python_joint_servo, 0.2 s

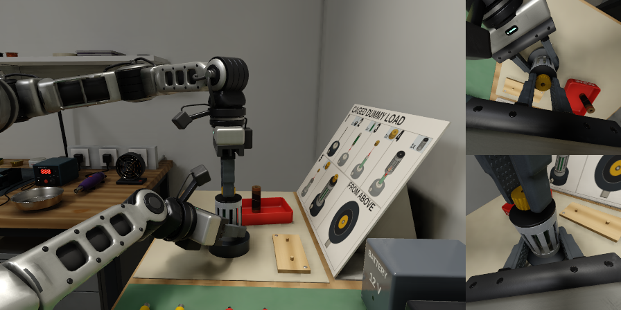R joints 56 36 -77 105 -159 33 46, 536 -2 45, 67 61 -42, 67 -74 0, 51. L joints 98 3 -94 55 -81 92 -127, 536 -1 125, 0 0 -100, -1 100 0, 26. Torso joints 380. Camera 484 -568 319, 11 97 -22, 99 -11 -1
right.servo_j([0.978, 0.635, -1.337, 1.831, -2.776, 0.578, 0.812])
right.gripper.move(0.051)
left.servo_j([1.716, 0.045, -1.647, 0.960, -1.409, 1.598, -2.219])
left.gripper.move(0.026)
torso.move(0.380)

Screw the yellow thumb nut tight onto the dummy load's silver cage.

right.servo_j([0.976, 0.635, -1.338, 1.829, -2.776, 0.577, 0.812])
right.gripper.move(0.041)
left.servo_j([1.703, 0.046, -1.628, 0.958, -1.430, 1.607, -2.708])
left.gripper.move(0.000)
